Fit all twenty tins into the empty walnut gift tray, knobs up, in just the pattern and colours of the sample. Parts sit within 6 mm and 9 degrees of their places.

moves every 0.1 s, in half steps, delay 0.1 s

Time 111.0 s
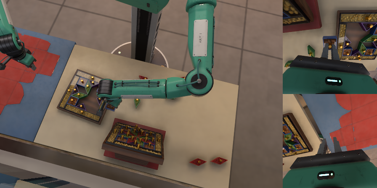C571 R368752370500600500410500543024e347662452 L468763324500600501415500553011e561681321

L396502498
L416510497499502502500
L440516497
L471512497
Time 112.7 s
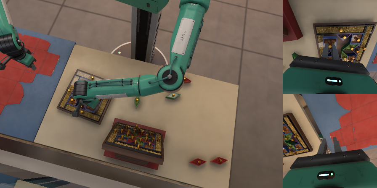C571 R368752370500600500410500543024e347662452 L445765323500600501416499554011e535685326

L503532499e491510506
L502530501
L503530499
L504528498
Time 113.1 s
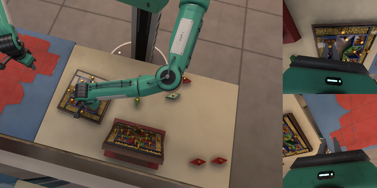C571 R368752370500600500410500543024e347662452 L445771323500600501416499555011e534688328

L504524498
L503518499497500501500
L503510499
hold
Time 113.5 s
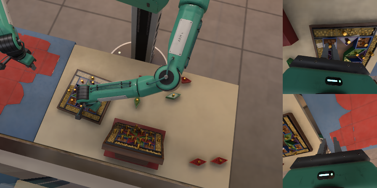C571 R368752370500600500410500543024e347662452 L446777323500600501416499555011e534691329

hold
L503502499500500500513
hold
hold
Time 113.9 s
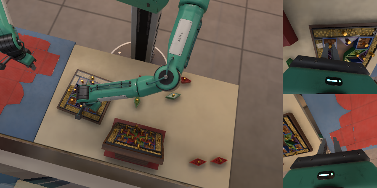C571 R368752370500600500410500543024e347662452 L446777323500600500416500555011e534691329

hold
L502500501
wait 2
L508476503
L518456505500502500500
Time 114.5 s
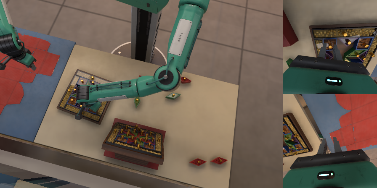C571 R368752370500600500410500543024e347662452 L446777323500600500416500555024e533691329

L548460510e550470475
L582476518500502500500
L598488522500504500500
L603498525500504500500
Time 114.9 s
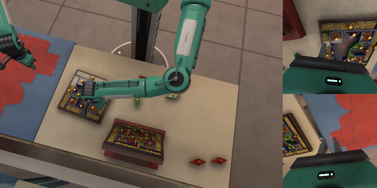C571 R368752370500600500410501543024e347662452 L455769325500600500417500556024e544685324

L603502525500504500500e593490489
L604504523501504498500e593486494
L604504523501504498500e594488499
L604502523501504498500e593488504
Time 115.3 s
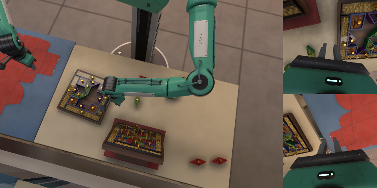C571 R368752370500600500410500543024e347662452 L477769330500600499419500559024e565683322

L602504524501504498500e590488509
L594508521500504500500e587490514
L574520518500504500500e565496514
L552528512
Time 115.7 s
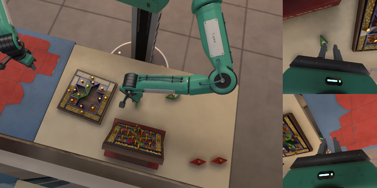C571 R369752370500600500410500543024e347662452 L499769334500600499421500561024e586681324

L524520506
L508508503
hold
hold
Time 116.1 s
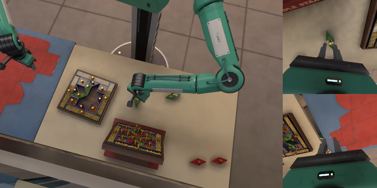C571 R369752370500600500410500543024e347662452 L506773336500600500421500562024e591682325

L500514500
L500528500
L502534501
L502530501
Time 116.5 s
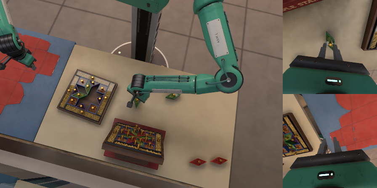C571 R369752370500600500410500543024e347662452 L506776335500600500421500562024e590683326

L501518503
hold
hold
hold
hold
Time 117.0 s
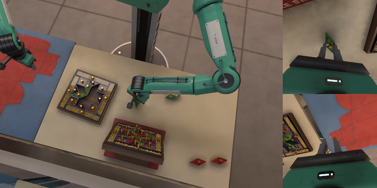C571 R369752370500600500410500543024e347662452 L506780336500600500421500562024e590686326

L502500501500502500476
hold
L502502501500500500500
hold
hold
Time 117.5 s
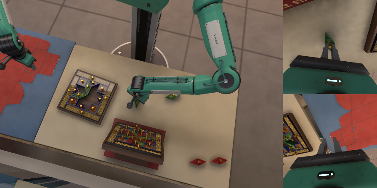C571 R369752370500600500410500543024e347662452 L506779336500600500422500562011e590685326

hold
L502476501
L496450502
L476432501500498500500e487468487
L453432498500496500500e464468481
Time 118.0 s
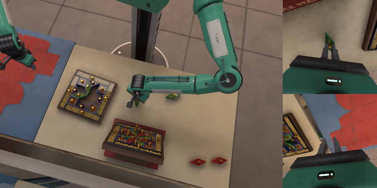C571 R369752370500600500410500543024e347662452 L506776335500600500422500562011e591683326

L424450496500494500500e435480479
L405476495500494500500
L398492495500494500500
L398498495500494500500
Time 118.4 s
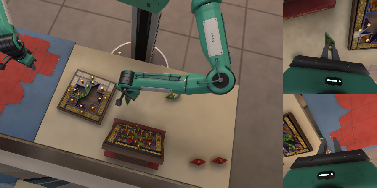C571 R369752370500600500410500543024e347662452 L490763335500600500419500559011e577679322

L398500495499492502500
L398502495499492502500e401506505
L398502495499494502500
L397500492499494502500
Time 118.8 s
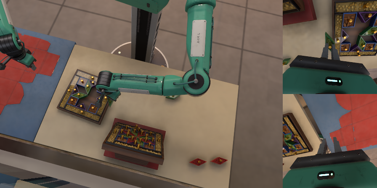C571 R369752370500600500410500543024e347662452 L467763333501600500416500555011e555682322

L401502495501494503500
L408504495499494502500
L424510496499494502500
L446516498e442506522
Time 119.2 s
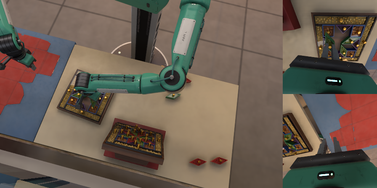C571 R368752370500600500410500543024e347662452 L445764332500600501414500551011e535685326

L475514498499498502500
hold
hold
hold
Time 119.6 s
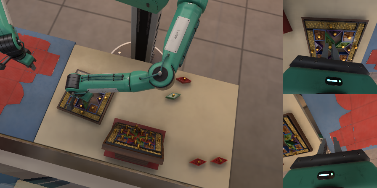C571 R368752370500600500410500543024e347662452 L437766331500600500413500549011e527686330

L502514501
L502528501500502500500
L504532501
L503528499
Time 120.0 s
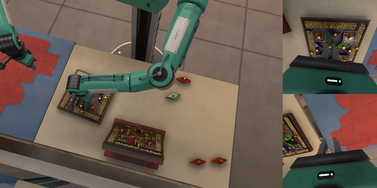C571 R368752370500600500410500543024e347662452 L437769331500600500413500549011e527688330

L503530499
L503530499500498500500
L501524498
L501516498
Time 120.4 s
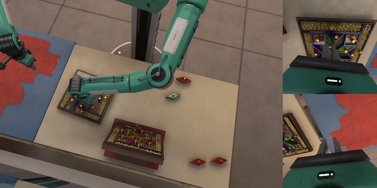C571 R368752370500600500410500543024e347662452 L437775331500600500413500549011e526691332

L502510501
hold
hold
L502500501500500500513
